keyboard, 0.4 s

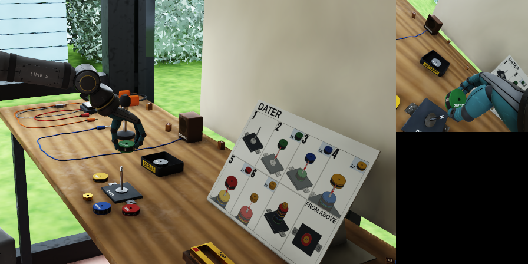R -170 522 1388, 0 100 0, 93 -1 38, 37, tips 13 12 105, 20 62 105, 6 62 106. Base. Camera 1459, 1 33 94, 100 -4 0

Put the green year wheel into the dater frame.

> d1 f1 w1 x15 B -21 -2 0.0
